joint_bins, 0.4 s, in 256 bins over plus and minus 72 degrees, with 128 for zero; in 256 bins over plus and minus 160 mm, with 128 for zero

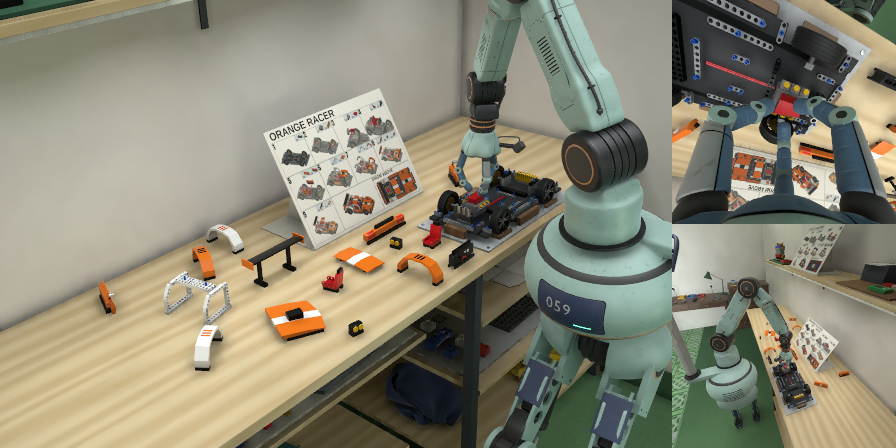R joints 112 30 125 20 28 -122, -174 -375 102, 1 -2 -100, 99 -14 2, 26, tips 0 -21 146, 18 10 146, -19 11 147. Torso joints 261. Base. Camera 1341 630 928, -63 -63 -45, -68 73 -5

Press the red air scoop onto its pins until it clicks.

123 126 130 116 124 158 25 128 132 128 125 127 128 131 126 128 128 128 128 128
